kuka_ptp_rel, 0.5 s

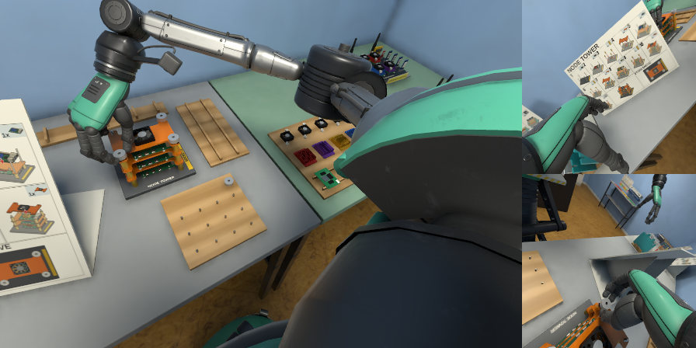R joints 76 43 -66 84 108 -82 -67, 508 -126 120, 0 2 -100, -23 97 2, 18, tips 15 30 125, 24 64 125, 6 63 125, -10 40 66, -21 39 59. L joints 59 116 -50 126 115 -48 -17, 383 372 213, 0 0 -100, -88 48 0, 96, tips 15 12 123, 21 -106 124, 4 -106 125, -13 -107 122, -28 -104 102. Torso joints 238. Base. Head -46 46. Camera 111 -58 484, 39 -50 -78, -71 -70 9

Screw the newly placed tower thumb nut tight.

R: PTP_REL {A1 -1.17, A2 10.58, A3 -2.61, A4 17.05, A5 -12.84, A6 19.64, A7 36.31}
R: GRIP(0.6)
R: SET_thumb({thumb_x 1.1, thumb_y 10.0, thumb_z -3.0})
R: SET_index({index_x -0.9, index_y -3.7, index_z -0.9})
R: SET_middle({middle_x 0.0, middle_y -4.6, middle_z -2.2})
R: SET_ring({ring_x 0.0, ring_y 0.0, ring_z -4.2})
R: SET_little({little_x 0.5, little_y 0.7, little_z -2.4})
L: PTP_REL {A1 0.08, A2 0.05, A3 -0.05, A4 -0.05, A5 0.12, A6 -0.03, A7 -0.13}
